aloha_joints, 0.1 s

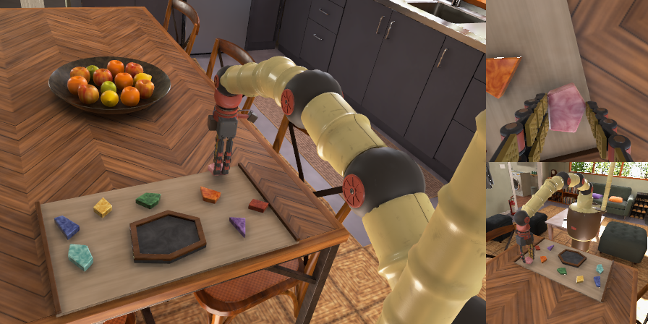R joints -6 66 8 42 0 62 -83, 855 86 64, 1 0 -100, 100 -1 1, 46. Torso joints 229. Camera -160 404 842, 76 -29 -58, -27 -95 13
[-0.103, 1.149, 0.146, 0.742, 0.001, 1.086, -1.455, 0.35, 0.229]

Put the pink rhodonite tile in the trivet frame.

[-0.129, 1.071, 0.182, 0.820, -0.002, 1.051, -1.314, 0.30, 0.229]
